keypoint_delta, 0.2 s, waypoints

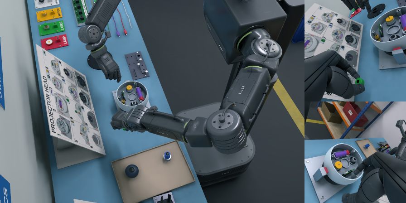R -161 1062 825, -1 100 -1, 70 0 -72, 30, tips 12 10 104, 13 68 105, 5 37 60, -8 33 54, -18 32 48. L -107 1084 602, 0 100 -1, 79 0 -62, 4, tips 12 -27 105, 13 -51 106, 5 -37 56, -8 -35 49, -18 -34 45. Base. Camera 1202, 0 83 55, 100 0 0

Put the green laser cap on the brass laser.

R468514569502500509497499493t500498500i500500500m500499502r500500501l501500501 L493491575496499506503499500t500492498i501508498m500500500r500500500l500500500 B500500500
